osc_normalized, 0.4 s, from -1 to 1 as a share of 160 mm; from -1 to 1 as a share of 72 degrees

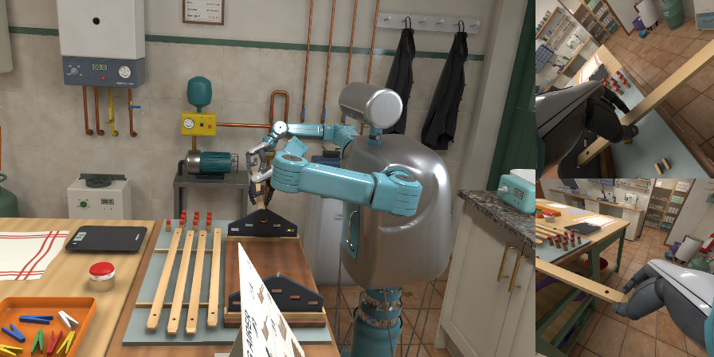R 441 -462 962, 0 50 -86, 100 2 0, 8, tips 16 30 124, 16 62 126, 6 45 63. L 436 -111 963, 0 0 -100, -100 -1 0, 15, tips 16 -27 124, 18 -69 125, 6 -45 63. Base. Camera 542 1322 1516, -8 -95 -31, -100 7 6

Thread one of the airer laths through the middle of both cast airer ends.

[-0.001, 0.009, -0.001, 0.000, 0.000, 0.000, 1.00, -0.004, -0.019, 0.006, -0.005, 0.014, 0.007, 0.000, 0.000, 0.000, 0.001, 0.010, 0.131, 0.000, 0.000, 0.000, 0.64, -0.007, 0.000, 0.000, -0.012, -0.003, 0.000, 0.000, 0.000, 0.041, 0.000, 0.000, 0.000]
